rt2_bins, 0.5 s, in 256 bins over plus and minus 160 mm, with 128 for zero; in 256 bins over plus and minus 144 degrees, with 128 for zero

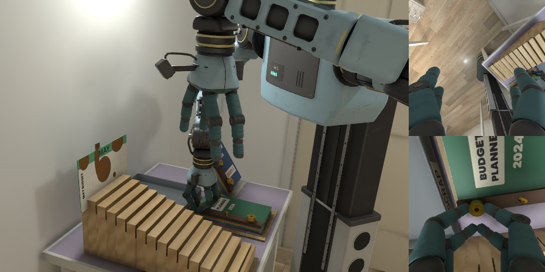R 233 -195 60, 0 0 -100, -60 80 0, 18, tips 18 -17 131, 19 17 131, -19 7 127, -19 -7 128. L 415 218 443, 0 0 -100, 0 -100 0, 112, tips 19 66 131, 19 -66 131, -19 -66 131, -19 66 131. Base. Camera 681 778 663, -39 -86 -33, -92 40 6

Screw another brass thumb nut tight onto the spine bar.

0 127 113 128 128 128 72 247 129 127 128 128 129 128 128 129 129 128 127 129 128 128 128 128 128 128 0 128 128 128 128 128 128 128 128 128 128 128 128 128 128 128
